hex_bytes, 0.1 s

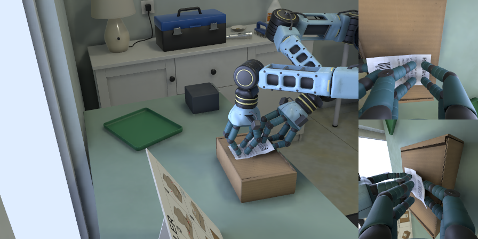R 215 564 930, -76 64 -15, 63 77 12, 14, tips 19 -15 131, 19 15 131, -19 18 131, -19 -15 131. L 143 576 914, -9 100 -1, -98 -9 -19, 8, tips 19 13 131, 19 -12 130, -19 -12 130, -19 13 131. Base. Camera 661, -3 46 89, 100 6 0

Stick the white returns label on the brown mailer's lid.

80181D7C4800800800E04800800800800800800800800800800800800800800800800800800D7F800800800800800800800800800800800800800800800
